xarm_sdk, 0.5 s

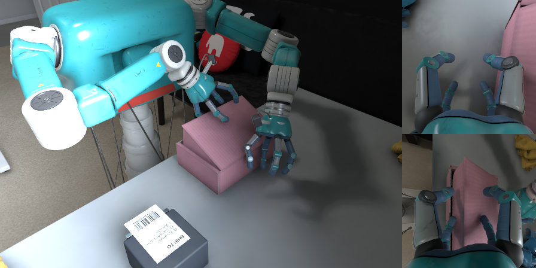R 398 75 129, 33 56 -76, 83 -56 -6, 71, tips 0 -42 123, 42 0 123, 0 42 123, -47 0 123. L 590 47 62, 30 -49 -82, -66 -73 19, 70, tips 0 42 123, 42 0 123, 0 -42 123, -42 0 123. Camera 926 -427 575, -63 50 -59, 64 77 -2
right.set_servo_cartesian([397.6, 74.5, 128.8, -175.7, -40.7, 53.2])
right.set_gripper_position(481)
right.move_thumb(0.0, -42.4, 122.8)
right.move_index(41.6, 0.0, 123.2)
right.move_middle(0.0, 42.3, 122.9)
right.move_ring(-46.6, 0.0, 123.3)
left.set_servo_cartesian([590.3, 46.7, 62.4, 167.0, -32.6, -34.9])
left.set_gripper_position(472)
left.move_thumb(0.0, 41.6, 122.8)
left.move_index(41.5, 0.0, 122.8)
left.move_middle(0.0, -41.8, 123.2)
left.move_ring(-41.5, 0.0, 123.1)

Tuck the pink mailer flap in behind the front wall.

right.set_servo_cartesian([392.6, 78.0, 114.0, -177.2, -23.8, 48.9])
right.set_gripper_position(479)
right.move_thumb(0.0, -43.1, 122.8)
right.move_index(41.2, 0.0, 123.3)
right.move_middle(0.0, 42.1, 123.2)
right.move_ring(-38.6, 0.0, 123.3)
left.set_servo_cartesian([589.5, 46.9, 61.7, 166.8, -32.7, -34.5])
left.set_gripper_position(476)
left.move_thumb(0.0, 41.9, 122.8)
left.move_index(41.4, 0.0, 123.0)
left.move_middle(0.0, -42.0, 122.9)
left.move_ring(-44.2, 0.0, 123.1)
